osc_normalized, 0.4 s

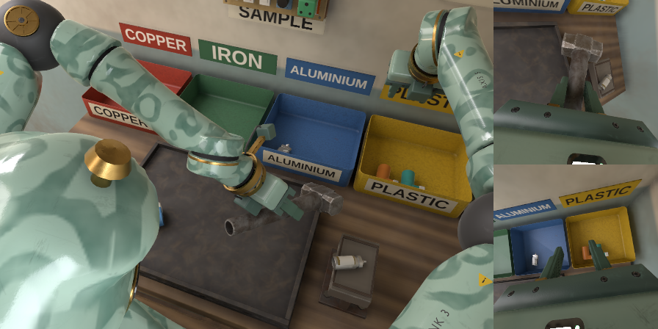R 736 -218 253, 50 7 -86, 16 -99 1, 48. L 453 -94 145, 32 -51 -80, -37 -85 39, 30. Base. Camera 86 -189 711, 58 29 -76, 45 -89 0

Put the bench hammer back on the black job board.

[0.000, 0.000, 0.000, 0.000, 0.000, 0.000, 0.12, 0.054, 0.027, -0.196, 0.161, -0.253, 0.342, 1.00, 0.000, 0.000, 0.000]
